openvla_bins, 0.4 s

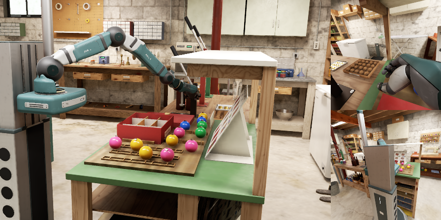R 156 -77 1949, 18 52 83, 98 1 -22, 27, tips 15 26 124, 21 67 125, 4 67 125. Base. Camera 1308, 3 -98 -20

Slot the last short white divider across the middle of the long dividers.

190 153 94 127 148 131 71 128 128 128 128 128 128 128 128 128 128 128 128
